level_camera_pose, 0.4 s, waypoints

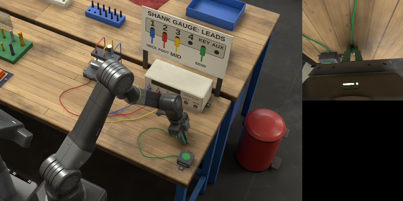R 186 1610 1146, 30 94 -15, 45 0 90, 12. Base. Camera 1629, 2 76 65, 100 -3 0
R547902536530594485545500590012 B500500500

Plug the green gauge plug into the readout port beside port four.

R546890539534594497508500600000
